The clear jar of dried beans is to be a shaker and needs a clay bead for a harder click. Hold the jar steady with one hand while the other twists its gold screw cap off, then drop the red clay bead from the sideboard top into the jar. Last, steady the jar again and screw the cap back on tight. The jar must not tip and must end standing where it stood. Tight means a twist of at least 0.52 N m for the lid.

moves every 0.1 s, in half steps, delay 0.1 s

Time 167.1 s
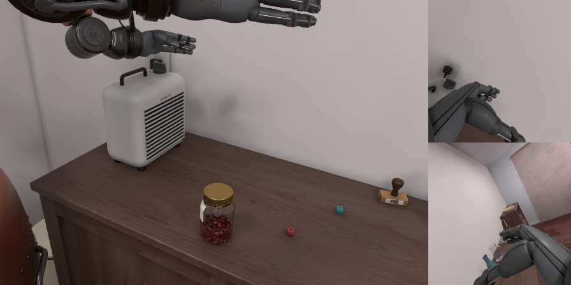C527 R516511356560517578579500439080t513490603i518589604m503590605r489590602e418467293 L490547454599516497498491400081t513510603i518411604m503411605r489410602e402478431

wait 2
Ri501500500r500491501
Rm501500500r500464495
Ri502500500m502500500r502446473
Rr502456456
Rr502479460
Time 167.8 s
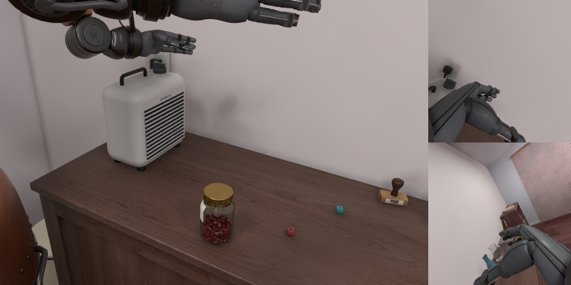C527 R516511356560517578579500439080t513490603i519589604m504590605r489555597e418467293 L490547454599516497498491400081t513510603i518411604m503411605r489410602e402478431

hold
hold
R503502500t500501500i500499500m500499500r500500497 L500500497
R520512501497506505500t500505501i500494501m500495500 L501508486500504500500
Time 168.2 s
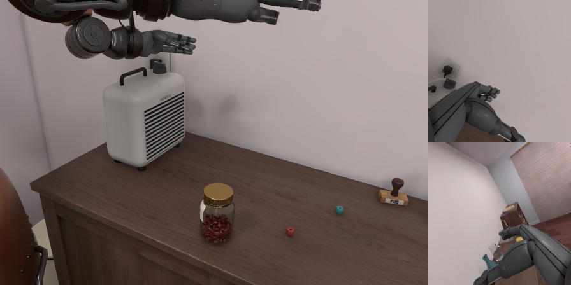C527 R516511356560517578579500439080t513489603i520589604m505590605r491534557e418467293 L490547454599516497498491400081t513510603i518411604m503411605r489410602e402478431

R539526503494514511500 L503520473501508502500
R556540507490520516500t500505501m500495500 L508530461503510503500
R564554510487524519500t500506501i500498500m500499500 L509538450504512502500
R560562514484524522500t500511502i500495501m500497501r500500498 L507546444504514502500
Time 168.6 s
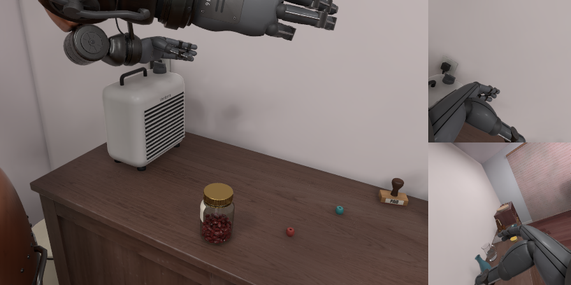C527 R523517357566525571573503432077t513494604i520583605m505585605r491534556e427468296 L491551448598518492494492400081t513510603i518411604m503411605r489410602e405480431

R550568518481520524500t500501500i501500500m500499500r501500500 L504550444503516503500
R537570521480518525500t500497500i500501500 L500552445503516503500
R527570525480516525500t500495499r500500501 L497554447504516502500
R518572527478514527500 L492558451504516502500
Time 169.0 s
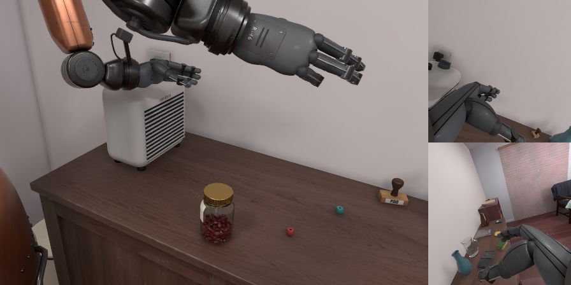C527 R535532360569546555560504420071t513499605i520582606m505583605r492534555e444473305 L492562436596520482483495402081t513510603i518411604m503411605r489410602e415486431

R511574528478512527500 L490562455501514502500
R501572531478510527500 L486564459501514502500
R493570535477508528500 L483564462503514503500
R487570537477506528500 L481564466504512502500
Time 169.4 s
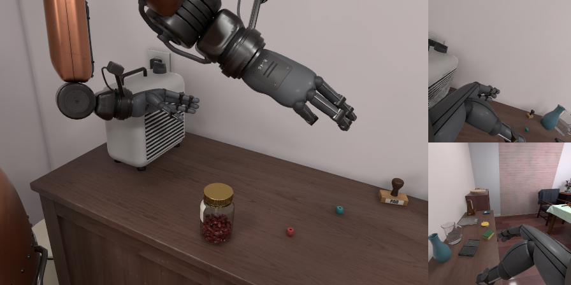C527 R537549366562568539552502415074t513496605i520582605m505583605r492534556e456479316 L490576426594521472472497404081t513510603i518411604m503411605r489410602e426497431

R482570540478504530500 L480566467504512502500e547564493
R474568541478504530500 L478568469503512503500e543566492
R469566543480502528500 L477568470501512502500e539570493
R462566548481500530500 L476568473501512502500
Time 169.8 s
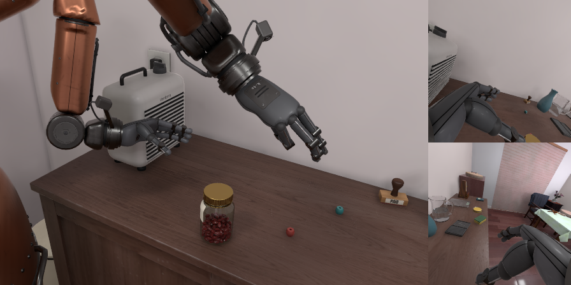C527 R533565374546585524549498413074t513496605i520582605m505583605r492534556e464488329 L485591418590524464463499407081t513510603i518411604m503411605r489410602e436510430

R455566552482498531500 L479566473501512502500
R448564556482496531500 L501564470501508502500
R443562557482496531500 L522560468501506502500
R442558555485494532500 L536550469
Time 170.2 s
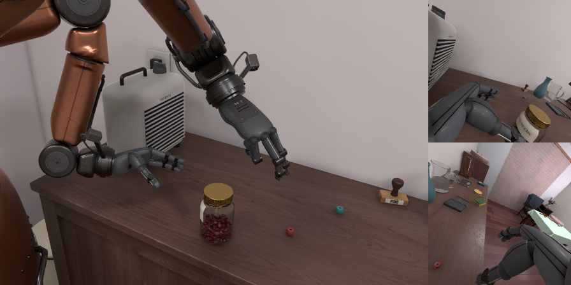C527 R522580384525596511550496414074t513496605i520582605m505583605r492534556e469498341 L482606412587525457456499410081t513510603i518411604m503411605r489410602e442526429

R441554554488492529500 L542540475
R451542545491492523500 L535530480
R462530533493494517500 L525520486
R479516516497498508500 L515510493
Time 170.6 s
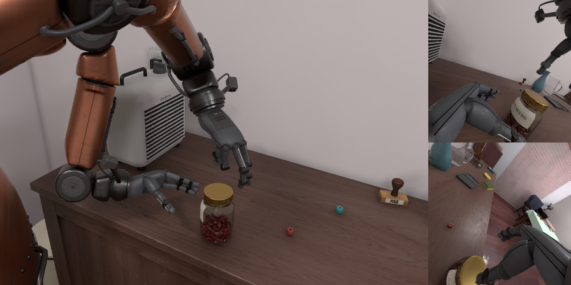C527 R510591395504600501555499417074t513496605i520582605m505583605r492534556e470509353 L491615406586526456455500411081t513510603i518411604m503411605r489410602e446535425

hold
hold
hold
hold
R498518504t500501500i500499500 L522504492r500503500
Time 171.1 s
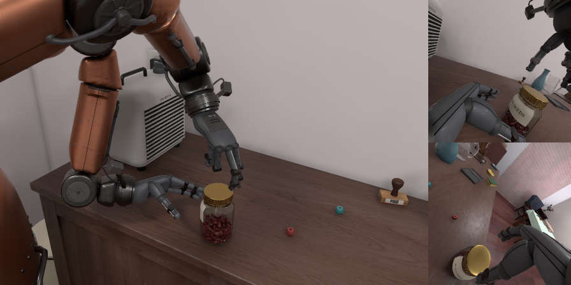C527 R507593397500600500556500417074t513496605i520582605m505583605r492534556e470511355 L492616405586526456455499411081t513510603i518411604m503411605r489410602e446536424

R495538507502498499500t500509501i500496501m500496500r500500499 L544510483503500500500t500491502i500505501m500503500
R495546504t500502500i500498500m500497500r500501500 L554514477t500498501i500503501
R497542503t500511501i500495501m500494500r500500499 L551514477500498500500t500485503i500509502m500507500e510514472
R497534503t500497499i500500499m500499500r500500501 L541510480t500502500i500499500m500501500
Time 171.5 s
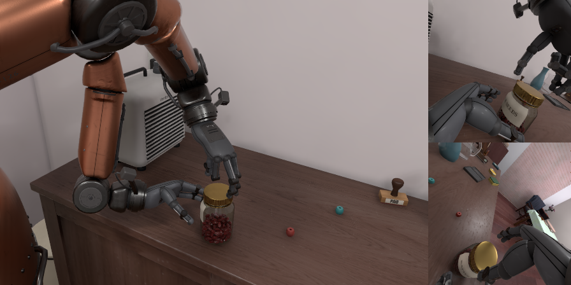C527 R506600398500600500557500418066t513501605i520580606m505581605r492534555e471514357 L500618402586526456455500411080t513506605i518415605m503413605r490413602e447538421

R498524501m500501500 L528506486t500503499
R499514498m500502500 L513504494
hold
Rt500499500
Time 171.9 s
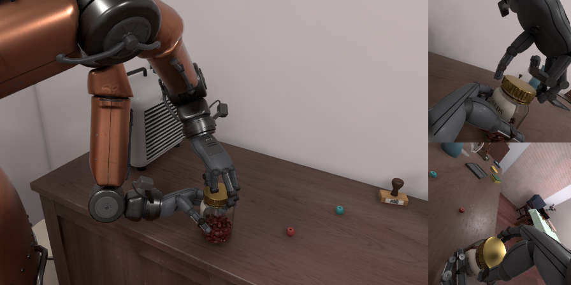C527 R506606399500600500557500417068t513499604i520579605m505580605r492534556e471518358 L507620399586526457455500411081t513507604i518414605m503414605r490413602e448540417

hold
hold
hold
R498498501t500506500i500494500m500495500 Lt500493500i500504500m500505500r500505500
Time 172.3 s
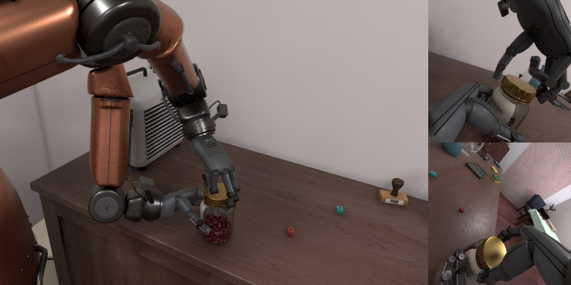C527 R506606398500600500557500418069t513498604i520580605m505580605r492534556e471518358 L507620399586526457455500411081t513507604i518413605m503414605r490413602e448540417

R500498503 L500500497
R500498503i500494500m500495500 Li500504500m500505500r500505500
Rt500505500i500494500m500495500 Lt500494500i500504500m500505500r500505500
Rt500505500i500494500m500495500 L500498500t500493500i500505500m500505500r500505500
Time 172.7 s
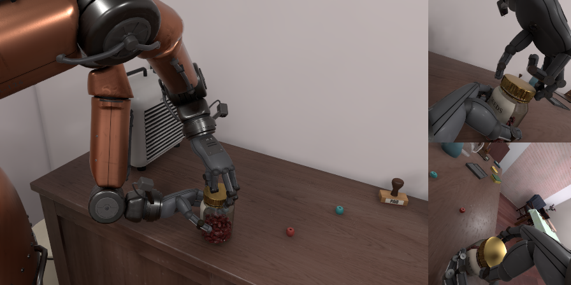C527 R506606399500600500557500418058t513504604i520573605m505575605r492534556e471518359 L507620399586526457455500411069t513500604i518418605m503419605r490418602e449540417

Rt500505500i500498500m500495500 Lt500493500m500505500r500505500
Rt499500500m500495500 Lt500499500i500504500m500505500r500505500
Rt500509500i500495500m500496499r500500499 Lt500491500i500504500m500502500r500501500
Rt502527496i499486499m500488497r500500497 Lt501472497i500513500m500507499r500503500
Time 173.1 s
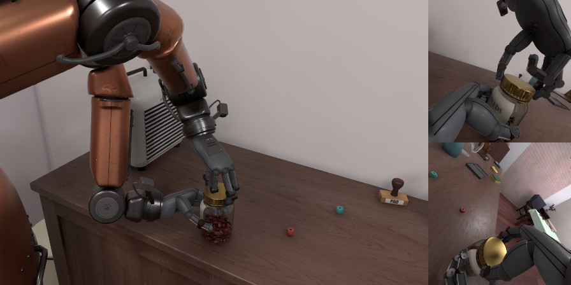C527 R506606399500600500557500418054t512505604i520572605m505571605r492534556e471518359 L507620399586526457455500411063t513498604i518423605m503423605r490423602e449540417

Rt504543489i498478497m500481495 Lt503455490i499522499m500511499r500506500
Rt504546485i498477496m500479494 Lt504452486i499525498m500514498r500507500
Rt504546484i498475495m500477493r500500498 Lt504452485i499527497m500515498r500508500
Rr500500498
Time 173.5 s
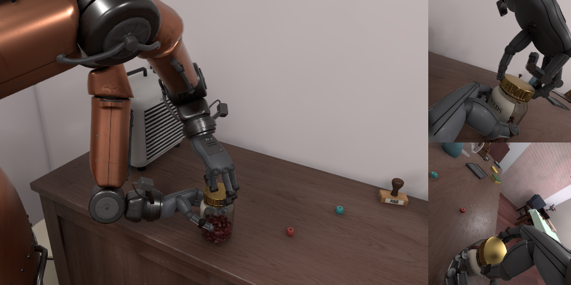C527 R506606399500600500557500418049t513508605i520570605m505570605r492534553e471518359 L507620398586526457455500411059t513495604i517424605m503423605r489423602e449540417

R499498498500496500500r500500498 Lm501516498
R499498498500484500500r500500498
R499498498500468500500
R499498498500446500500r500500498
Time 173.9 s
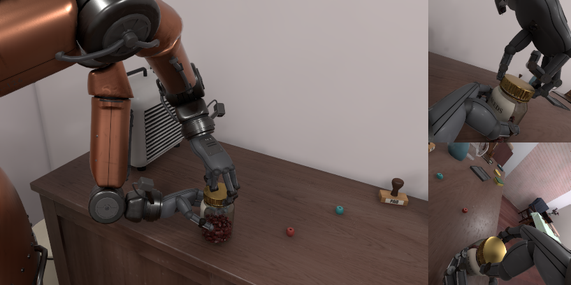C527 R506606399500600500563500422049t515508605i521570605m506570605r492534551e471517358 L507620399587526457456500410059t513495605i517424605m503423605r489423602e449540417

R500498500500426500500
R500498500500412500500t500545484m499478494r500501498
R500498500500402500500e510464441
R499498498502398499500
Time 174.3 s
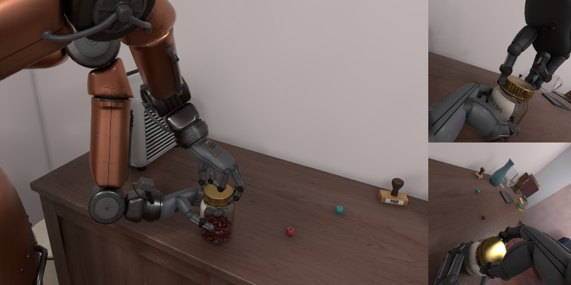C527 R506606399500600500595500470049t515508605i521570605m505570605r492534549e472509351 L507620399587526457456500410059t513495605i517424605m503423605r489423602e449540417

R500496497502398499500
R500496497500400497500r500501499
R502496499502400499500
R502496499502400499500
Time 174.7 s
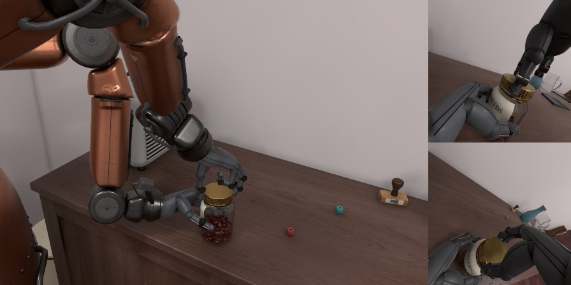C527 R506605399500600500590500544049t513509605i521570605m505571605r492535548e474503337 L507620399586526457455501411059t513495605i517424605m503423605r489423602e449540417

R502496499502400499500
R502496499502400499500
R502496499502402499500
R503496497502418499500e507514508
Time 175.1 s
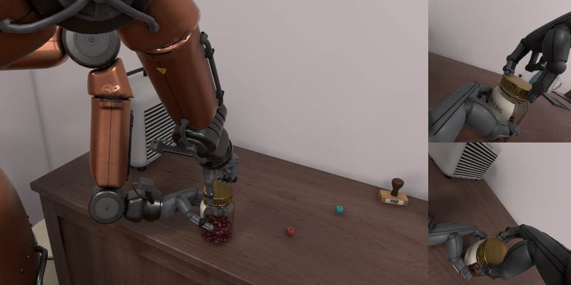C527 R506605399500600500535500594049t512509605i521570605m505571605r492536547e476503329 L507620399586526457455501411059t512495605i517424605m504423605r489423602e449540417

R503496497500442500500
R500498500500468500500m500476493
hold
hold
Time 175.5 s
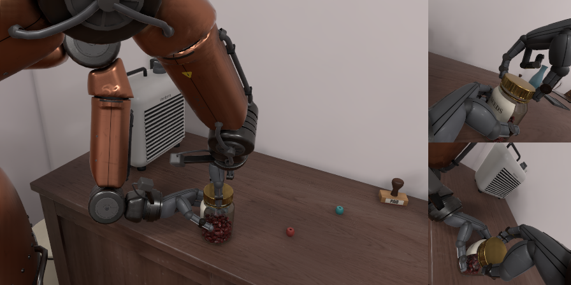C527 R506605399500600500498500600049t511509605i521570605m505571605r492536547e477505331 L507620398586526457455501411059t512495605i517424605m504423605r489423602e449540417

R501496502t504535491i498480497m500481495
Rt501512499i499493500m500493499
R503496503t500499500i500501500m500501500
Rt500497500i500503500m500503500
R501496502t500495499i500505500m500504500
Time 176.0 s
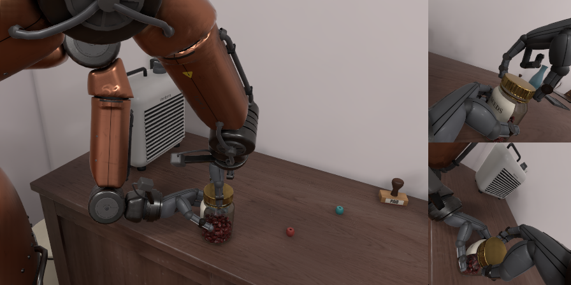C527 R506605399500600500498500600053t511507605i521572605m505573606r492536547e477505331 L507620398586526457455501411059t513495605i517424605m504423605r489423602e449540417

Rt502485498i499512500m500514499r500499504
Rt502489499i499512499m500514499
Rt501494500i499506499m500507499r500499505
Rt500501501i500498500m500497500r500499504
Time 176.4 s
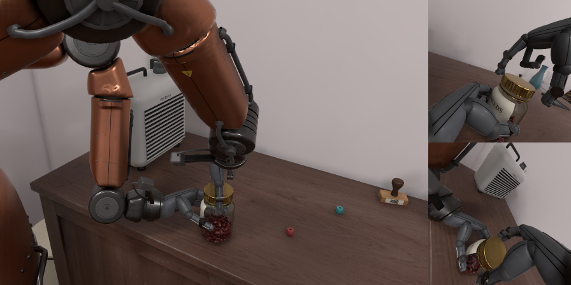C527 R506605399500600500498500600077t512495603i520584605m505586605r492535551e477505331 L507620399586526457455500411059t513495605i517424605m503423605r489423602e449540417

Rm500494501r500499504
hold
R500498500500504500500t501502500i500499500m500498500
R500498500500522500500r500500501
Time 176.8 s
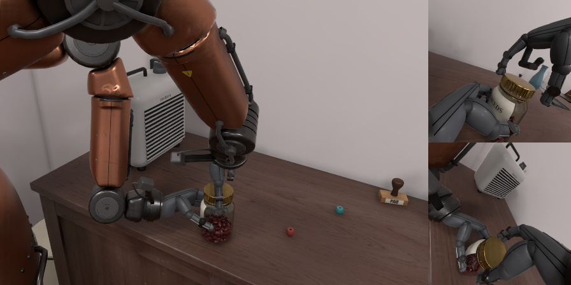C527 R506605399500600500499500600072t512497604i520581605m505581606r492534555e477505331 L507620399586526457455500411059t513495605i517424605m503423605r489423602e449540417

R498498501500542500500 Lt502453485i500527497m500515498r501508500
R498500501500568500500
R501500502500586500500
R500498500500594500500
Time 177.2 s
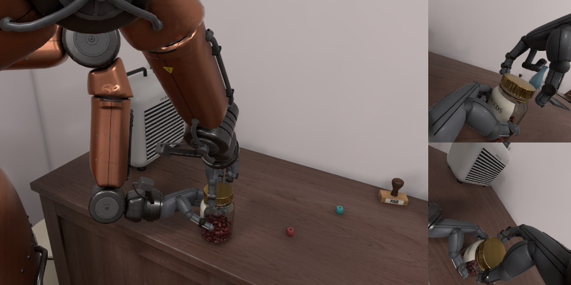C527 R506605399500600500538500593070t513498604i520581605m505581605r492534556e476503330 L507620399586526457455500411059t513495605i517424605m503423605r489423602e449540417

R502498499500596500500
R500500500500596500500
R500500500500594500500
R500500500498596501500e490512559
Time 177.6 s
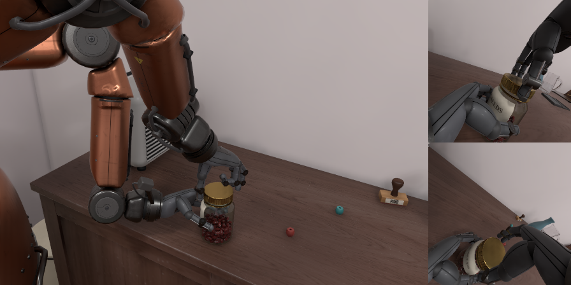C527 R506605399500600501589500545070t513498604i520581605m505581605r492534556e475502333 L507620399586526457455500411059t513495605i517424605m503423605r489423602e449540417

R500498500497596500500
R499500498497596500500
R500500500500594500500
R500498500500594500500
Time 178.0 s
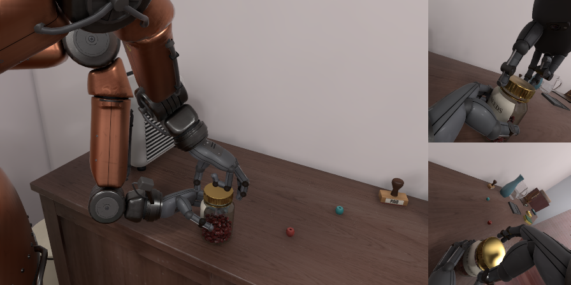C527 R506605399500600500597500475070t513498604i520581605m505581605r492534556e472506346 L507620399586526457455500411059t513495605i517424605m503423605r489423602e449540417

R499498498498592501500
R499500498498576501500
R499500498498556501500
R499500498500530500500
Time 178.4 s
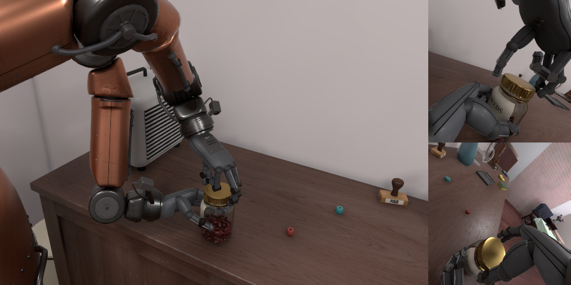C527 R506604399500600500564500423070t513498604i520581605m505581605r492534556e471514357 L507620399586526457455500411059t513495605i517424605m503423605r489423602e449540417

hold
hold
R501498502t500506500i500495500m500495500
hold
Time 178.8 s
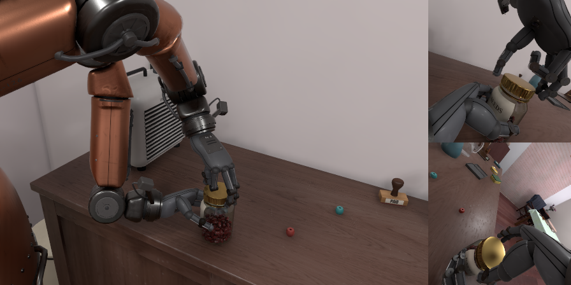C527 R506604399500600500557500418069t513498604i520581605m505581605r492534556e471517358 L507620399586526457455500411059t513495605i517424605m503423605r489423602e449540417

R501500502t500506500i500495500m500495500
Rt500506500i500495500m500495500
Rt500506500i500495500m500495500
Rt500505500i500495500m500495500
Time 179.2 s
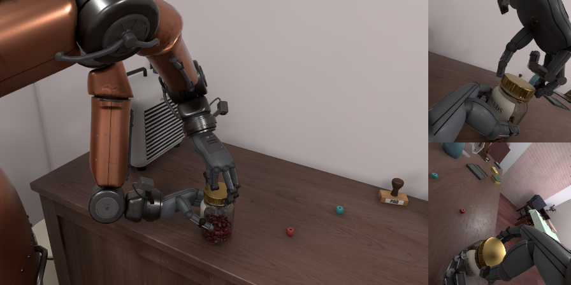C527 R506604399500600500557500418056t513506604i520574605m505574605r492534556e471517358 L507620399586526457455500411059t513495605i517424605m503423605r489423602e449540417

Rt499500500i500495500m500495500
Rt500510500i499496500
Rt501528496i499488499m500489498r500500498
Rt504544487i498481497m500482495
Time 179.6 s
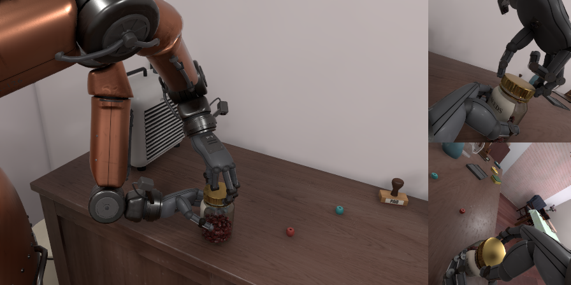C527 R506604399500600500557500418052t513506604i520571605m505571605r492534555e471517358 L507620399586526457455500411059t513495605i517424605m503423605r489423602e449540417

Rt504546485i498478497m500479494r500500497
R500498500500496500500t504545483i498476495m500477493
R500498500500480500500i498475495r500500498
R500498500500458500500r500500498
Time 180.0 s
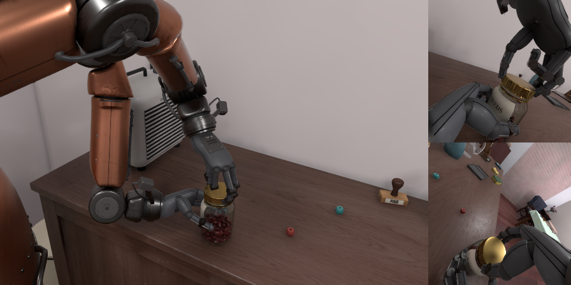C527 R506605399500600500560500420049t513509605i520571605m505571605r492534552e471517358 L507620399586526457455500411059t513495605i517424605m503423605r489423602e449540417

R500498500500432500500r500500498
R502498499500412500500
R500498497502406499500r500500498
R500498500502404499500e510466438
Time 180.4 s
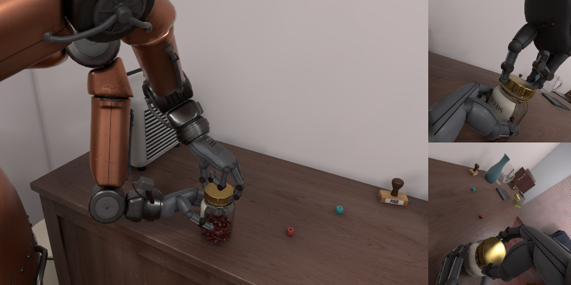C527 R506605399500600500589500454049t512509604i521571605m506571605r492534551e471510352 L507620399586526457455500410059t513495605i517424605m503423605r489423602e449540417

R500498500500404497500
R500498500502406499500t506545483r500501498
R500498500500404500500
R503498500502404499500
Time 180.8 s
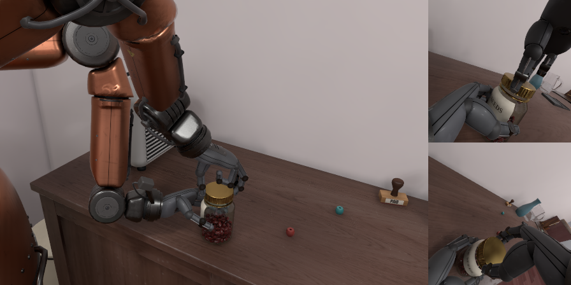C527 R506605399500600500597500524049t512509604i521571605m506571605r492534549e473503339 L507620399586526457455500411059t513495605i517424605m503423605r489423602e449540417

R503498500502404499500e512500447
R500498500502404499500m499477493r500501499
R501498502502404499500 Lt501454485i500528497
R501498502502408499500
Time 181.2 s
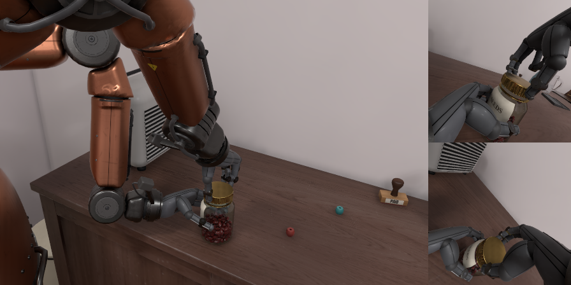C527 R506605399500600500549500587049t514509604i521571605m505571605r492535547e475502329 L507620399586526457455500411059t513495605i517424605m503423605r489423602e448540417

R498498501500424500500
R500498500500444500500 Lt505449482i500532495m501520497r500507500
R500496500501470502500
R500492500
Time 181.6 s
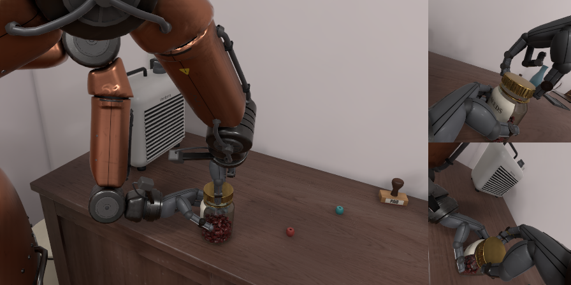C527 R506604399500600500500500600049t514509604i521571605m505571605r492536547e476505331 L507620399586526457455500411059t512495605i518424605m503423605r489423602e448540417

R498488501
R498488501
R498492501
hold
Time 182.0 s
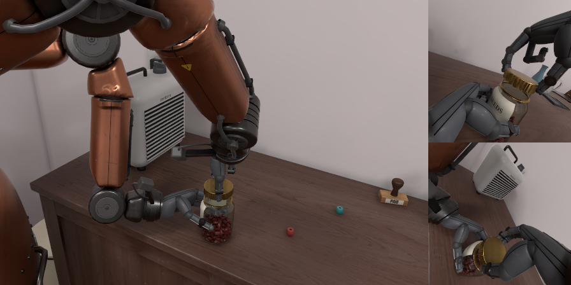C527 R506602399500600500498500600049t514509604i521571605m505571605r492536547e476504331 L507620399586526457455500411059t513495605i518424605m504424605r489423602e449540417

hold
hold
hold
hold
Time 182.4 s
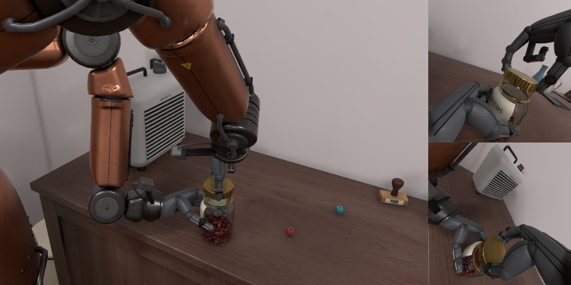C527 R506602399500600500499500600049t514509604i521571605m505571605r492536547e476504331 L507620399586526457455500411059t513495605i518424605m504424605r489423602e449540417

hold
Re507506486
R499500498e513514473
R500500497t503545483r500501500e516518470
Re513518473
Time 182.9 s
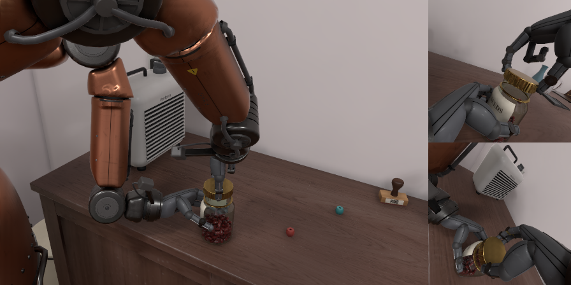C527 R506602399500600500499500600049t514509604i521571605m505571605r492536547e477505328 L507620399586526457455500411059t513495605i518424605m504424605r489423602e449540417

Re512518474
Re512520474
Re512520474
R499500498e513522475
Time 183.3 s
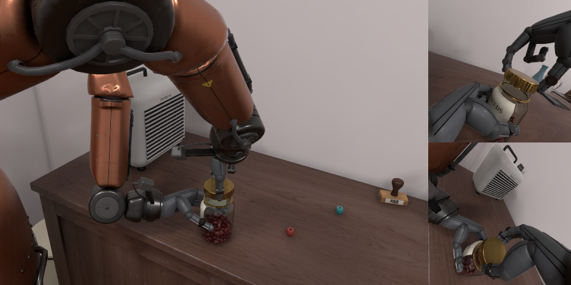C527 R506602399500600501499499600049t513509604i521571605m505571605r492537547e480509322 L507620399586526457455500411059t513495605i518424605m504424605r489423602e449540417

R500500497e512522477
R500500497497500500500e510524475
Re512530474
R500500500e510530472
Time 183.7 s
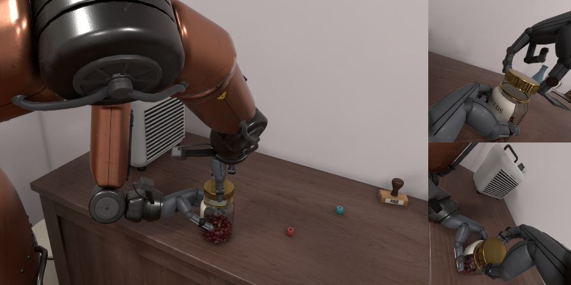C527 R506602399500600500498500600049t513509604i521571605m505571605r492537547e482514317 L507620399586526457455500411059t513495605i518424605m504424605r489423602e449540417

Re510534472
Re510538472
R502494499500502500500e507532475
R504474502500506500500e500502487
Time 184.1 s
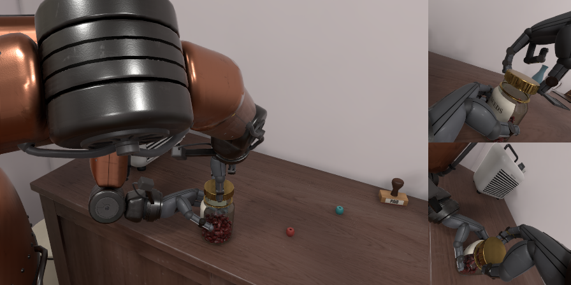C527 R506602399500600500498500600049t513509604i521571605m505571605r492537547e485521311 L507620399586526457455500411059t513495605i518424605m504424605r489423602e449540417

R507462508500512500500e493474504
R513472518500524500500e490460525
R518492524500534500500e488458542
R521498527499536498500e485456553
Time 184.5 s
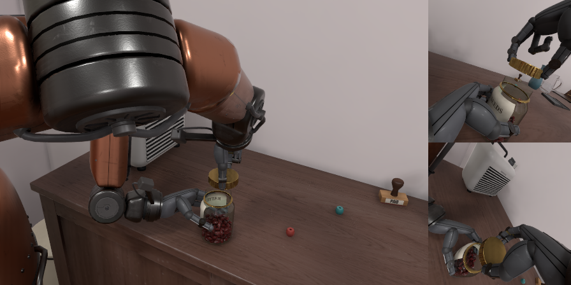C527 R508597402499600500512500599049t513509604i521571605m505571605r492537547e484518311 L507620399586526457455500411059t513495605i518424605m504424605r489423602e449540417

R521498524499536498500
R521498524500538500500
R519498526500538500500
R519498526499538498500
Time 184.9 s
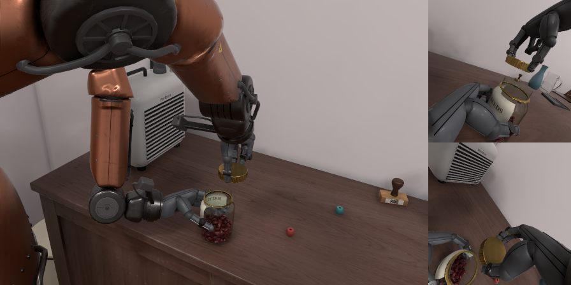C527 R513597407499600500539501592049t513509604i521571605m505571605r492537547e480509324 L507620399586526457455500411059t513495605i518424605m504424605r489423602e449540417

R521498527500538497500
R521498527502538499500
R521498524500538500500t506545483i497475495
R522498523499538498500
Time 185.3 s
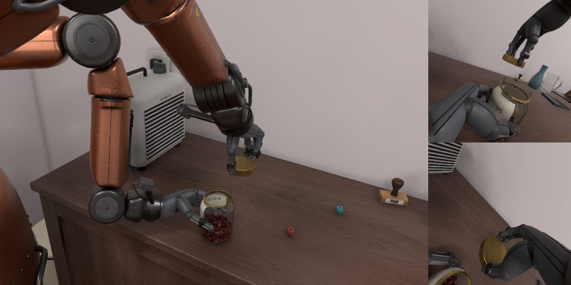C527 R518597413499600500563500577049t513509604i521571605m505571605r492537547e471502343 L507620399586526457455500411059t513495605i518424605m504424605r489423602e449540417

R520502523499538498500
R517510522500536500500
R514518519500536500500
R512528516499538498500
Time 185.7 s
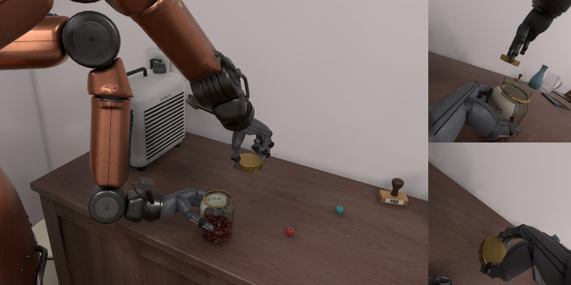C527 R522598418499600500582501557049t514509604i520571605m505571605r492537547e463503358 L507620399586526457455500411059t513495605i518424605m504424605r489423602e449540417

R510536515499538498500
R509542513500536500500t503545483
R508546512500536500500
R508546509499538498500
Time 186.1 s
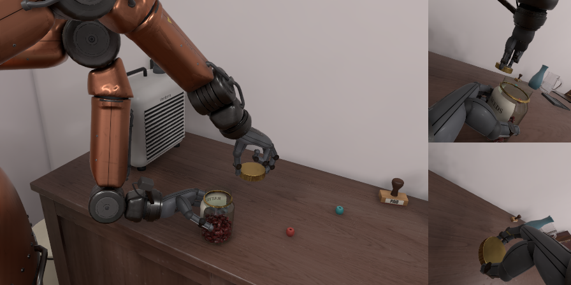C527 R525607421499600500595501531049t514509604i520571605m505571605r492537547e457511371 L507620399586526457455500411059t513495605i518424605m504424605r489423602e449540417

R506546510499538498500
R508550512502536499500
R506556510502532499500
R505562506500524500500
